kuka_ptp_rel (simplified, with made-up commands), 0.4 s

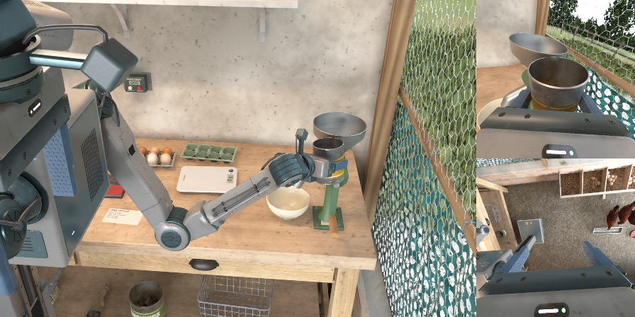R joints 11 145 78 -37 111 173, 354 -531 1643, 0 0 -100, 0 -100 0, 110. L joints 28 -6 101 -56 -72 -132, 704 356 1175, 61 74 -29, 79 -59 16, 82. Torso joints 876. Camera 546 -823 1897, -7 85 -53, 100 9 0

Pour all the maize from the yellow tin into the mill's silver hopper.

R: PTP_REL {A1 -0.03, A2 0.13, A3 0.05, A4 0.11, A5 -0.04, A6 0.05}
L: PTP_REL {A1 7.68, A2 4.06, A3 -1.57, A4 16.53, A5 0.23, A6 4.42}
L: GRIP(71.7)
